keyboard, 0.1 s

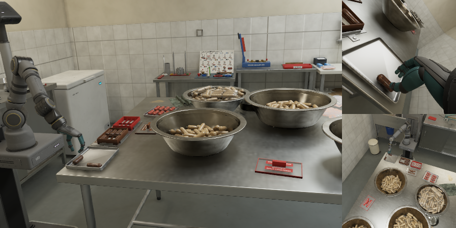R -434 507 1166, 0 100 0, 97 0 -24, 25, tips 13 21 104, 18 58 105, 3 58 106. Base. Camera 1433, -2 30 95, 100 6 0

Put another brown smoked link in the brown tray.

> f10 e1 x1
